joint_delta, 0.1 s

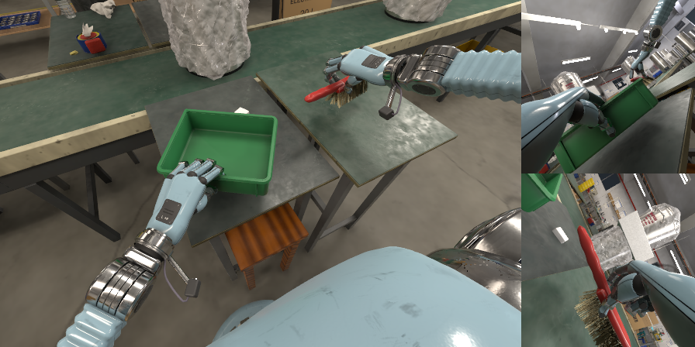R joints -21 94 6 102 45 -9 21, 523 -505 928, 29 -36 -89, 93 31 18, 32, tips 16 67 127, 26 115 128, 7 115 128, -10 63 58, -22 62 51. L joints 8 34 -40 129 9 -21 19, 409 -64 872, 37 -45 -81, -55 59 -58, 0, tips 17 -79 124, 24 -98 128, 6 -95 126, -11 -93 122, -28 -97 107. Torso joints 352. Camera 123 -34 1298, 51 -27 -82, -46 -89 0

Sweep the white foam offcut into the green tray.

R576546385484520582494485t501515497i498486497m500486496r500500500l501500500 L490512539484507523513499t500490497i499509496m500502499r500500500l500501499
